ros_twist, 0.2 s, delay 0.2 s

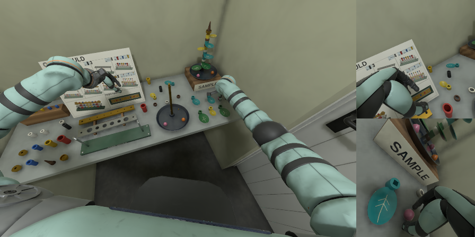R 685 -185 16, -2 -21 -98, 100 -7 -1, 19, tips 13 17 104, 13 61 105, 5 37 62. L 497 323 216, 18 -38 -91, -90 -43 0, 15, tips 13 -20 104, 13 -59 105, 5 -37 62. Base. Camera 125 11 573, 55 8 -83, 12 -99 -1

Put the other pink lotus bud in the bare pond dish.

right_twist: {linear: {x: 0.000, y: 0.000, z: 0.000}, angular: {x: 0.00, y: 0.00, z: 0.00}}
right_gripper: {position: 0.012}
right_thumb: {thumb_x: -0.001, thumb_y: 0.025, thumb_z: 0.000}
right_index: {index_x: 0.003, index_y: -0.025, index_z: 0.001}
right_middle: {middle_x: 0.000, middle_y: 0.000, middle_z: 0.000}
left_twist: {linear: {x: 0.000, y: 0.000, z: 0.000}, angular: {x: 0.00, y: 0.00, z: 0.00}}
left_gripper: {position: 0.015}
left_thumb: {thumb_x: 0.000, thumb_y: 0.000, thumb_z: 0.000}
left_index: {index_x: 0.000, index_y: 0.000, index_z: 0.000}
left_middle: {middle_x: 0.000, middle_y: 0.000, middle_z: 0.000}
cmd_vel: {linear: {x: 0.000, y: 0.000}, angular: {z: 0.00}}
